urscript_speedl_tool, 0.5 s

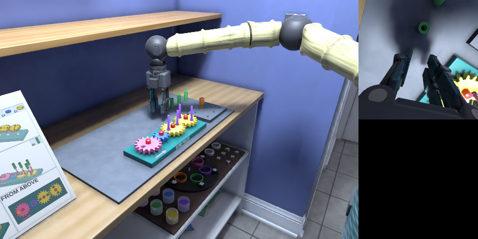R -77 428 954, 1 100 0, 93 -1 -36, 32. Base. Camera 491, 0 45 89, 100 0 0

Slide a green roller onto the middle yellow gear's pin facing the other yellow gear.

speedl(in_tool([0.039, -0.021, 0.016, 0.00, 0.00, 0.05]), a=5)
rq_move(183)
set_base([0.000, 0.000, 0.000])
